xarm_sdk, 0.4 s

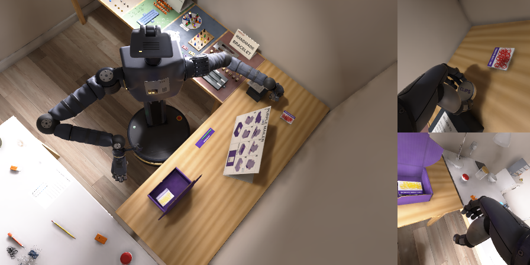R 451 -254 202, 0 1 -100, 97 -26 0, 52, tips 14 13 125, 21 80 125, 3 80 125, -13 81 121, -28 83 109. L 149 774 103, 0 1 -100, 6 -100 -1, 45, tips 15 -19 124, 21 -79 126, 4 -78 125, -12 -73 122, -28 -75 109. Base. Camera 817 -96 1683, -31 18 -93, 25 96 10
right.set_servo_cartesian([451.5, -253.5, 201.7, -179.9, -0.4, 75.0])
right.set_gripper_position(460)
right.move_thumb(14.3, 13.2, 124.9)
right.move_index(20.6, 80.3, 125.3)
right.move_middle(3.4, 80.1, 124.8)
right.move_ring(-12.6, 81.0, 121.5)
right.move_little(-27.7, 82.9, 109.4)
left.set_servo_cartesian([149.4, 774.4, 103.3, -179.7, -0.3, 3.4])
left.set_gripper_position(395)
left.move_thumb(15.0, -18.6, 124.2)
left.move_index(21.3, -78.6, 125.7)
left.move_middle(4.1, -78.0, 125.0)
left.move_ring(-12.3, -73.1, 121.6)
left.move_little(-27.5, -75.3, 109.4)
base.move(0.0, 0.0, 0.0)

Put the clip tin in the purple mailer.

right.set_servo_cartesian([451.6, -253.4, 201.6, -179.9, -0.4, 75.0])
right.set_gripper_position(459)
right.move_thumb(14.4, 13.1, 124.9)
right.move_index(20.6, 80.2, 125.4)
right.move_middle(3.4, 80.2, 124.8)
right.move_ring(-12.6, 81.6, 121.5)
right.move_little(-27.6, 83.5, 109.4)
left.set_servo_cartesian([140.6, 744.3, 116.5, -182.0, 0.0, 0.2])
left.set_gripper_position(267)
left.move_thumb(15.3, -28.1, 122.4)
left.move_index(21.0, -71.5, 125.1)
left.move_middle(4.1, -75.6, 124.6)
left.move_ring(-12.3, -72.9, 121.6)
left.move_little(-27.5, -75.1, 109.4)
